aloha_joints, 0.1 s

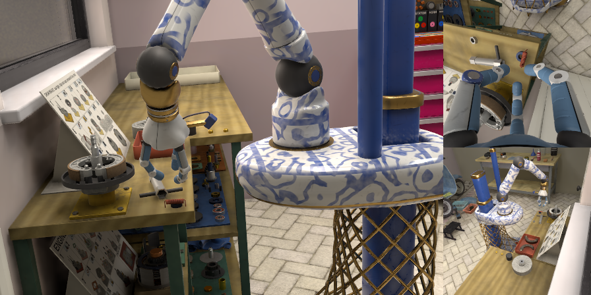R joints -34 27 11 110 -24 64 -7, 378 194 888, 0 -40 -92, 40 84 -37, 29, tips 0 -22 147, 19 11 147, -20 12 147. Torso joints 479. Camera 325 1209 1225, -5 -96 -28, -99 8 -7
[-0.585, 0.464, 0.198, 1.915, -0.427, 1.109, -0.126, 0.20, 0.000, -0.022, 0.147, 0.019, 0.011, 0.147, -0.020, 0.012, 0.147, 0.479]

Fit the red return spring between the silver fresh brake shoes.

[-0.569, 0.551, 0.245, 1.915, -0.496, 1.083, -0.354, 0.20, 0.000, -0.023, 0.147, 0.019, 0.012, 0.147, -0.019, 0.012, 0.147, 0.479]
